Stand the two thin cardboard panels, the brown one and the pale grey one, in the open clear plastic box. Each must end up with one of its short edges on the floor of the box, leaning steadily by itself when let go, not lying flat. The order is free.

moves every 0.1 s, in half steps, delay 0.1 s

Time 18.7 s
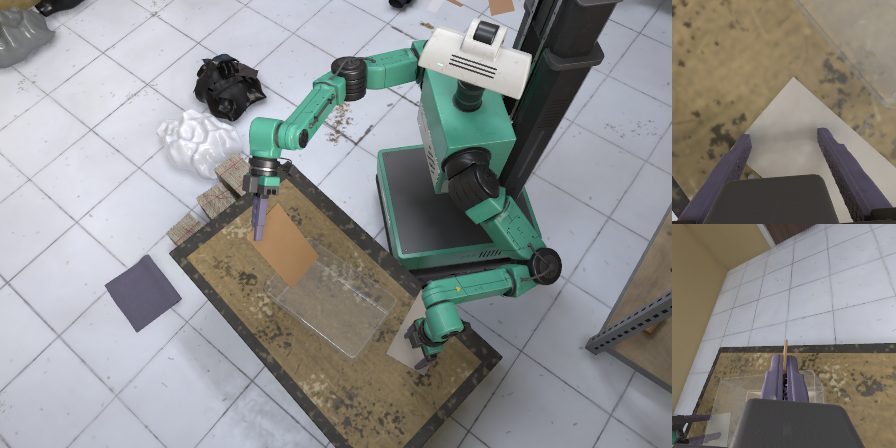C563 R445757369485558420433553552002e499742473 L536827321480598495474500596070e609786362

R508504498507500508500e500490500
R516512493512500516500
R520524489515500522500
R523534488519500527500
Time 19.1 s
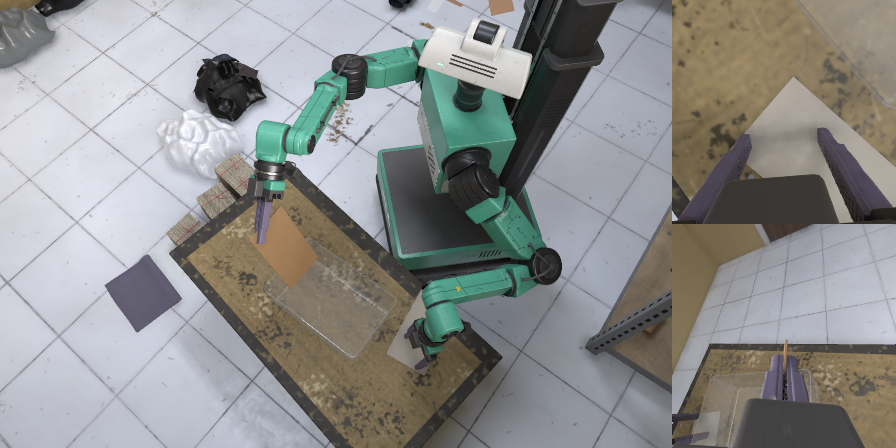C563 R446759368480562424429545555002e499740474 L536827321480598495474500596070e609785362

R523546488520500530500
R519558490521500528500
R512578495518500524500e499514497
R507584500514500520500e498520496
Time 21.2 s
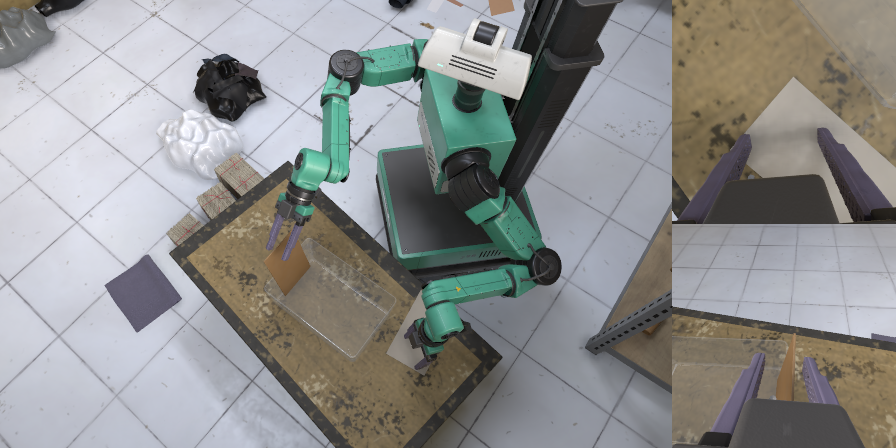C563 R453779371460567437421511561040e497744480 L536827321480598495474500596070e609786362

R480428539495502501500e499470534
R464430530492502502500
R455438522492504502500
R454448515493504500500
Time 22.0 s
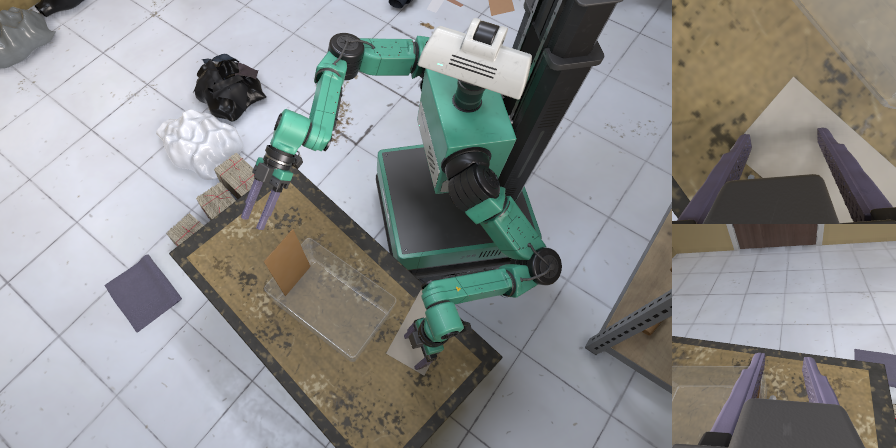C563 R441757380457560433423514563040e497737487 L536827321480598495474500596070e609786362

hold
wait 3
L502502501
L504510500499498502500
L505514499
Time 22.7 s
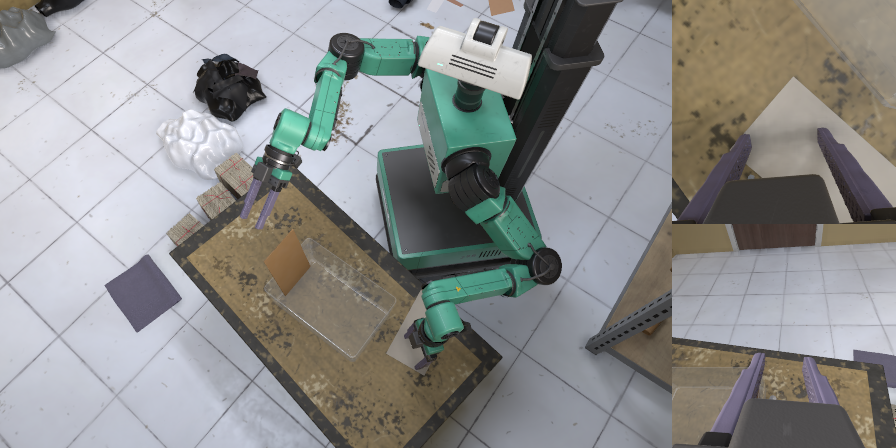C563 R440757380457560433423514563040e497737487 L536827321480598495473500596070e609786363

L504514500
L504512498
L506512494499504502500
L508510486500510504500
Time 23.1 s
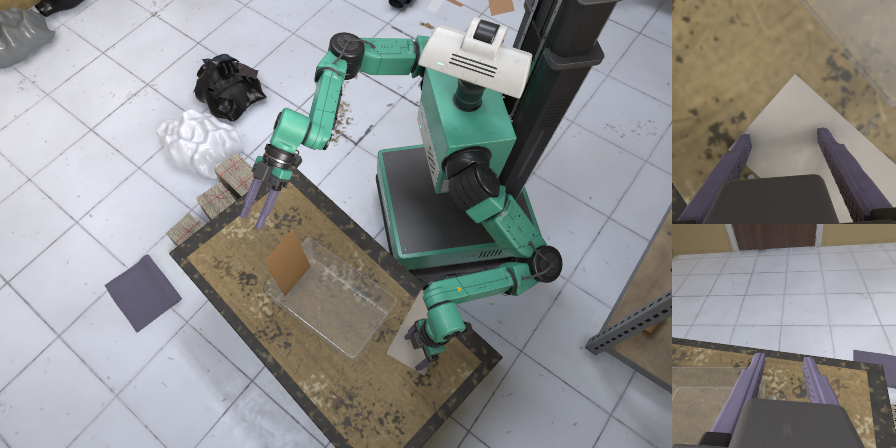C563 R441757381457560433423514563040e497737487 L536828320479598494473500596070e610786364

L510508478498518508500
L514506471496524514500
L518506464497530517500
L520504461498532520500
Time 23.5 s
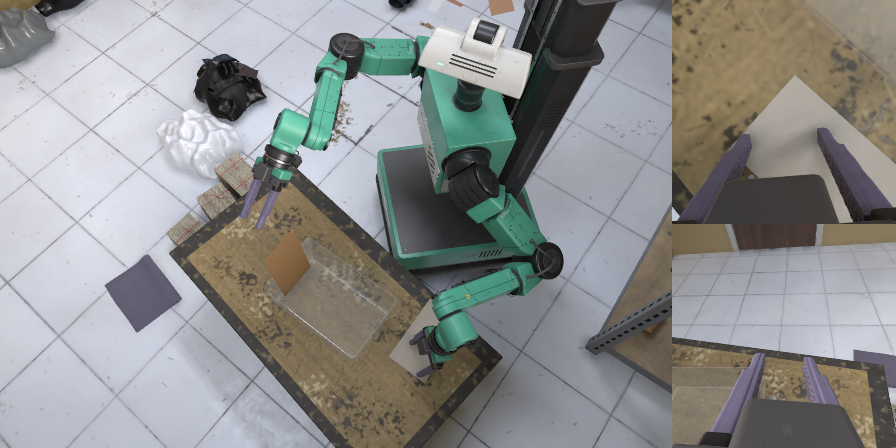C563 R441757380457560433423514563040e497737487 L538828316470595496487500599070e611786366

L520504461500534521500
L521504464500534521500
L523504465502534520500
L524506463502532520500
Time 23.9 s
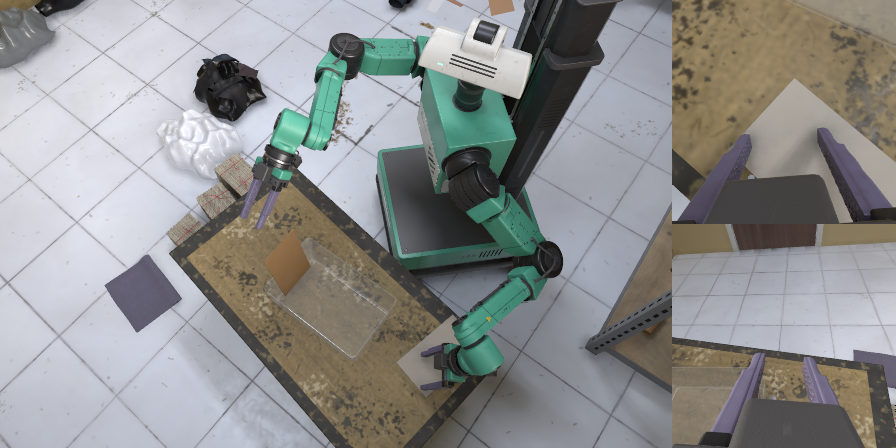C563 R441757380457560433423514563040e497737487 L543828308456590505512500599070e611787366

L524506463504532521500
L525508466505532519500
L522508471505530515500
L520510477503524511500
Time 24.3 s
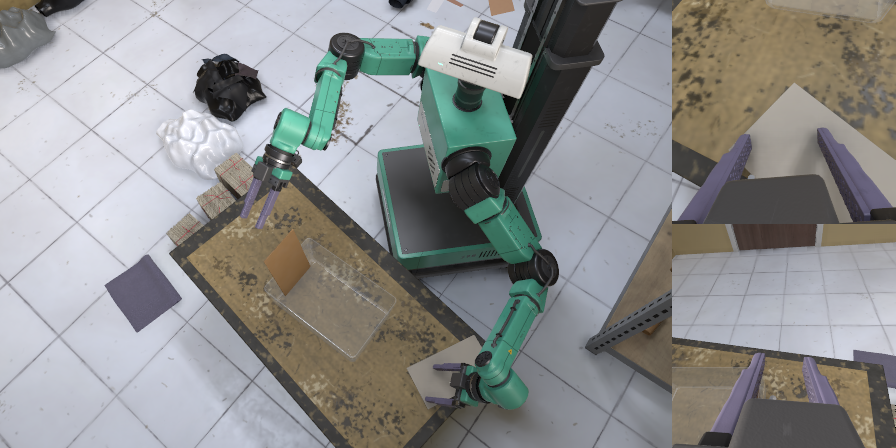C563 R441757380457560433423514563040e497737487 L547828300445581520534500594070e607785359

L515512483502516508500
L510512490501510503500
L507512495
hold
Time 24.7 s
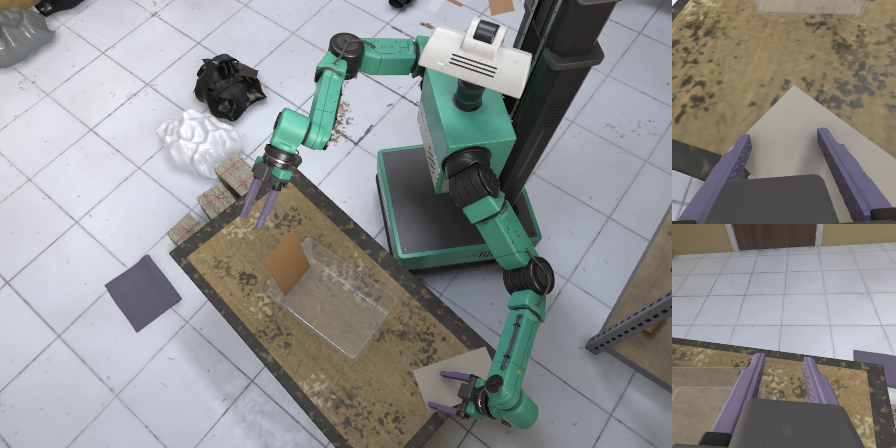C563 R441757381457560433423514563040e497737487 L549828298443577528544500590070e602782353

hold
L503492499503496502500
L503480499509490505500
L502468501513482510500
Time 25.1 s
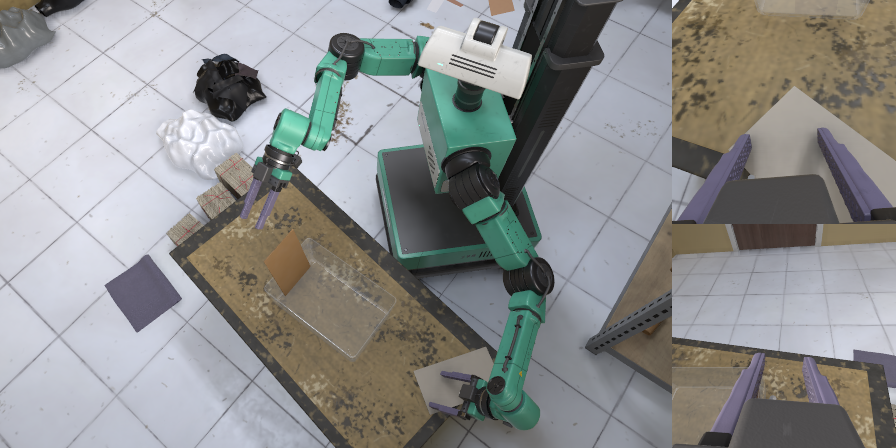C563 R441758380457560433423514563040e497737487 L550827297441576529542498591070e602782353

L505464503518476513500
L508472502521474515500
L510482503520474517500
L512488503520474517500
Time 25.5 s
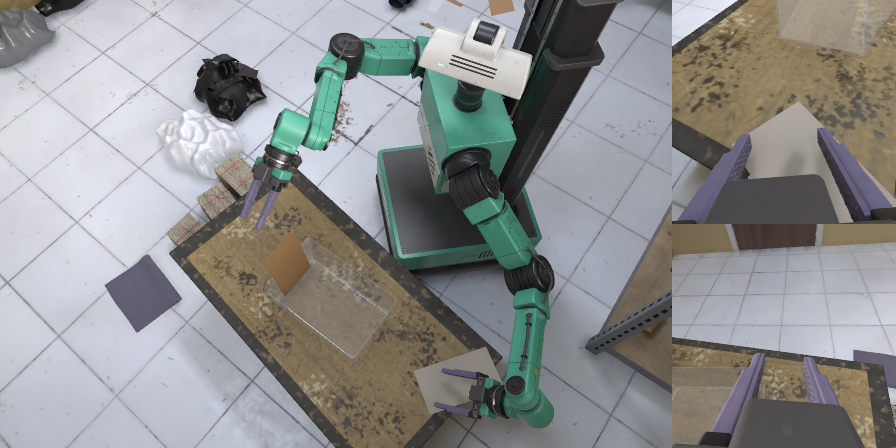C563 R441757380457560433423514563040e497737487 L551821298430566527527489596070e603784355

L517490503520474517500
L520494505518472517500
L525496505518472517500
L531496506519472516500
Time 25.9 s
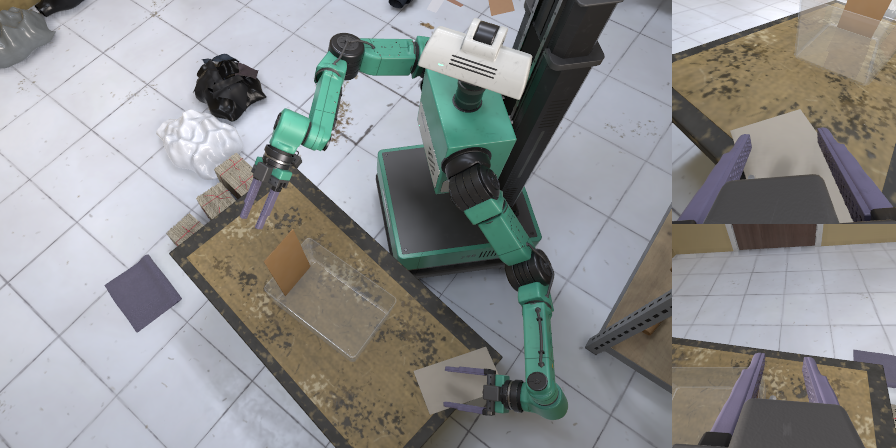C563 R440757380457560433423514563040e497737487 L554820298418553520509478597070e605787360

L537494508519472516500
L542492511518472517500
L550492513518472517500
L557490513518472517500
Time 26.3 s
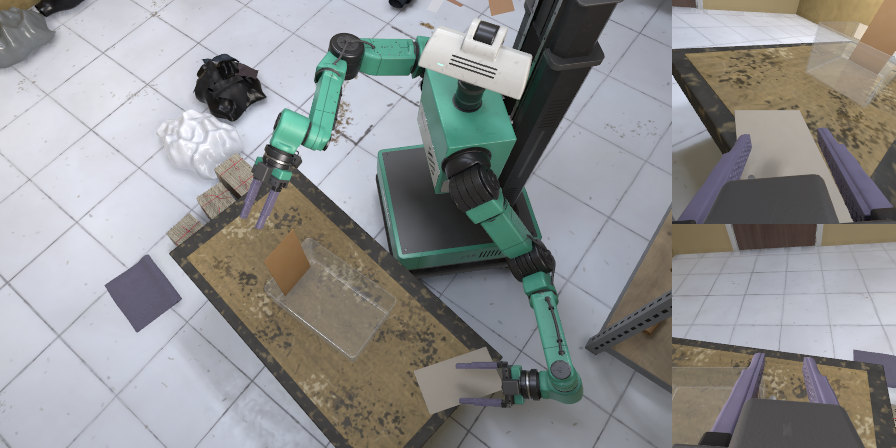C563 R441757380457560433423514563040e497737487 L563819300409541508492465593070e608791368

L563486516518474517500e521502540
L564488517518474517500
L564488517519474518500
L560490516519474518500
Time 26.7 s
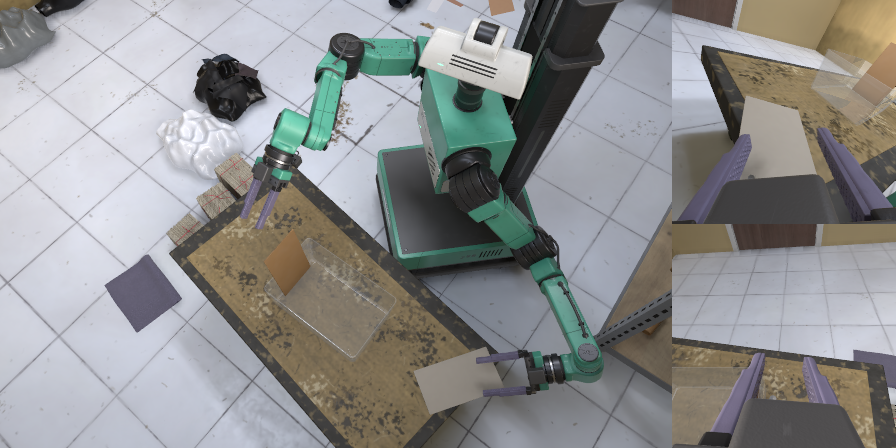C563 R441757380457560433423514563040e497737487 L576817303405529493479451585070e612793377

L555494513522476518500
L549498512522478518500
L541500510524480519500
L532502509524480519500
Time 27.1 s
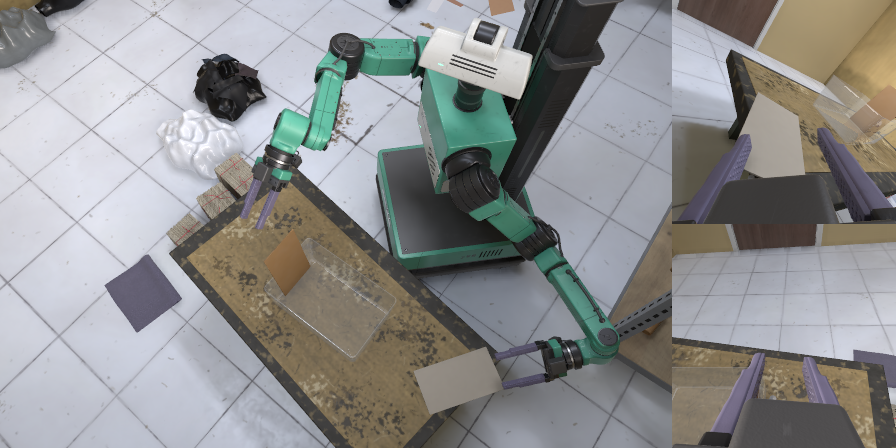C563 R441757380457560433423514563040e497737487 L587816306404519480473435571070e614794384

L524506507524480519500
L519510504526480520500
L514512504526482520500
L509512501526482520500
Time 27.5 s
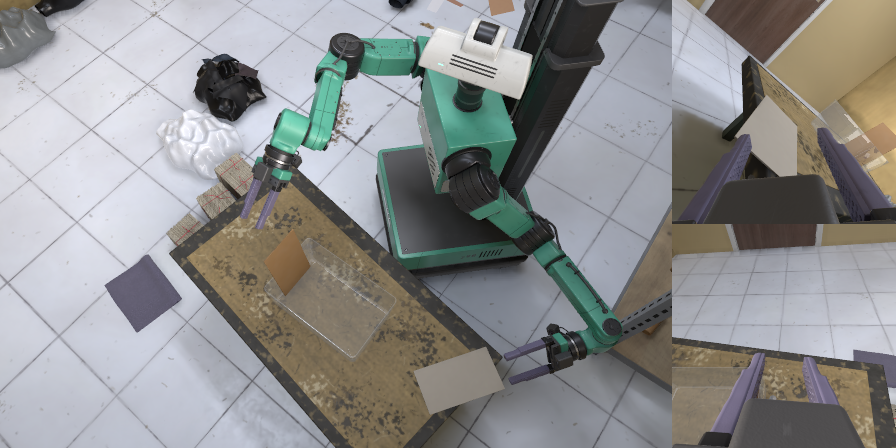C563 R441757380457560433423514563040e497737487 L592818307406510469474419553070e613795388

L505514499526482520500
L502516497526482520500
L499518497526482520500
L496518495526482520500
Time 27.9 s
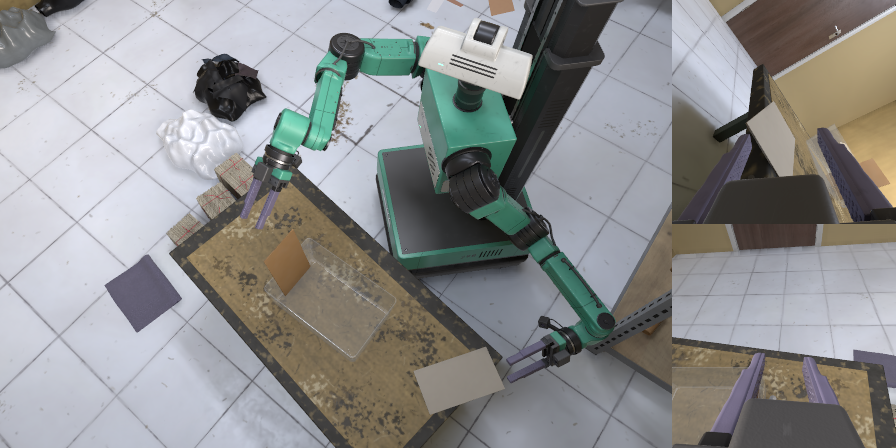C563 R441757380457560433423514563040e497737487 L593821306409504458481408533070e611797393

L492518493526482520500
L485520489526482520500
L480520483526482520500
L472518477522484518500
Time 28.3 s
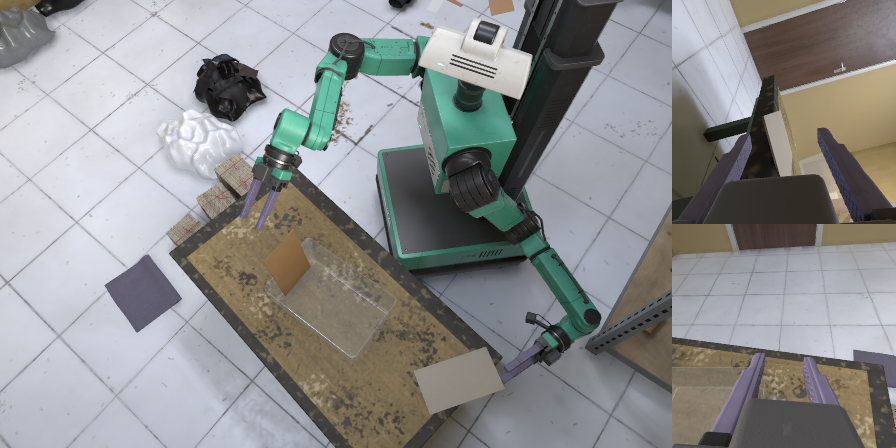C563 R441757380457560433423514563040e497737487 L591826304416500446492401513070e608800398

L464516474520486514500
L469508477511492509500
L480502486505496503500
L491500492
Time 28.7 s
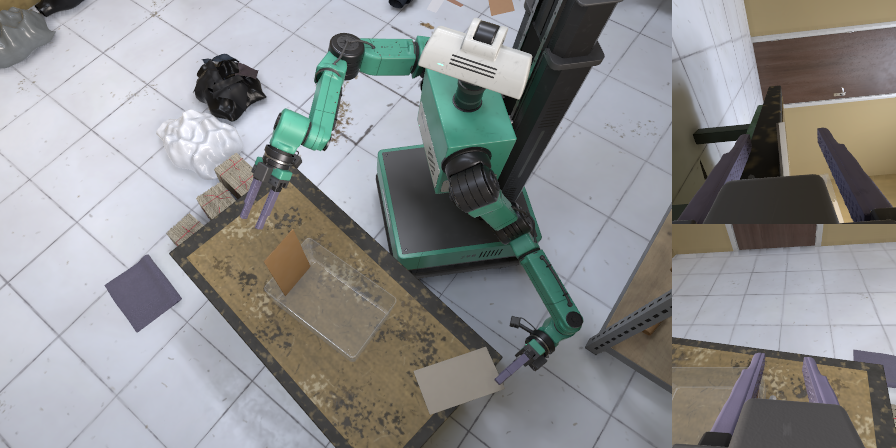C563 R441757380457560433423514563040e497737487 L584828299420500440500400501070e604803400

L498500499500500500500
hold
hold
L500498500500500500460
L500498500500500500460
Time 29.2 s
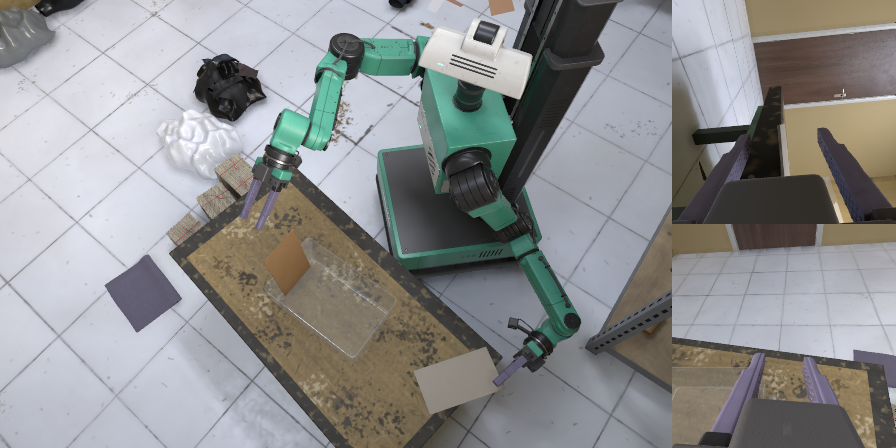C563 R441757380457560433423514563040e497737487 L583829299420500440500400500070e604803399

L500498500500500500460
L502498501500500500460
L502498501500500500470
hold
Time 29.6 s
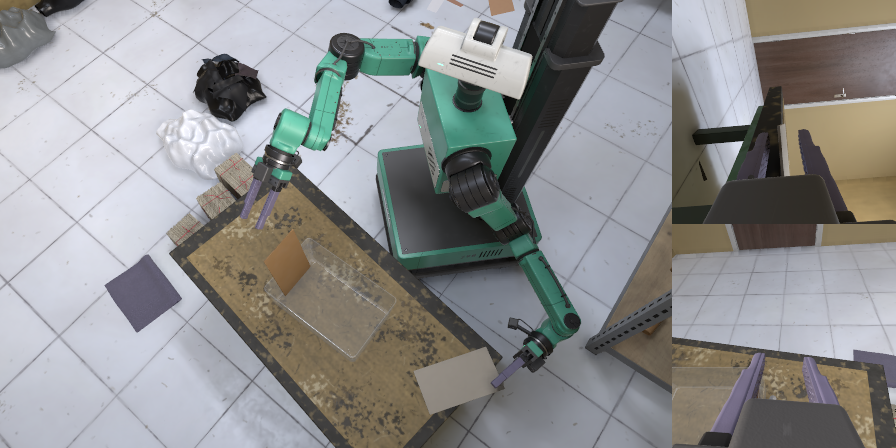C563 R441757380457560433423514563040e497737487 L583829299420500440500400500030e604803399

hold
hold
L499494502
L494476499498502499500
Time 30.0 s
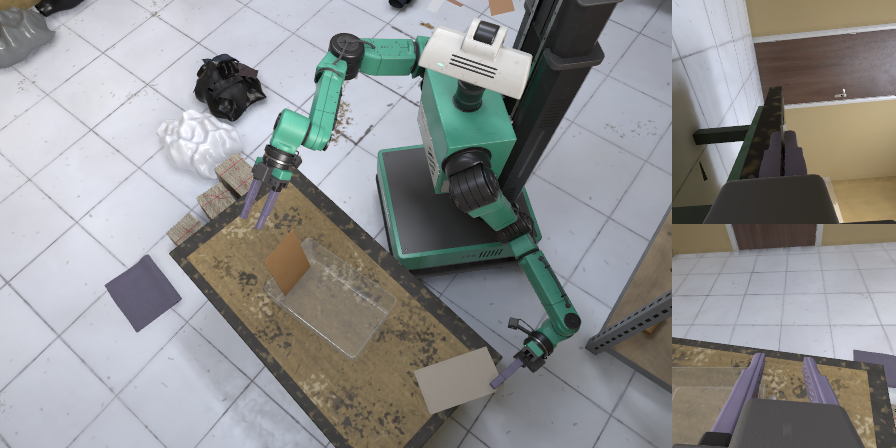C563 R441757380457560433423514563040e497737487 L583829299420500439500400500002e604803399

L486454496499506497500
L465432489501514491500
L444420481500522484500
L428420477499526481500e538470462
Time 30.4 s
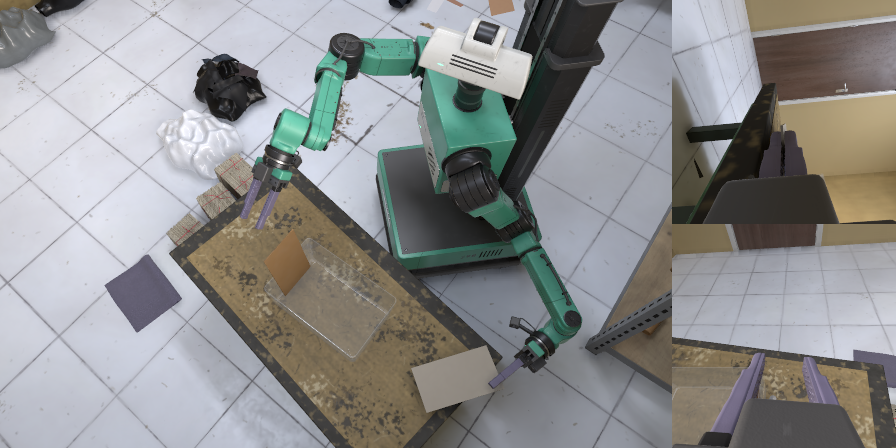C563 R441757380457560433423514563040e497737487 L580820298418503443496400500002e606802400

L420426474499528478500
L419430472499530478500
L421432473500530477500
L423428474500526479500
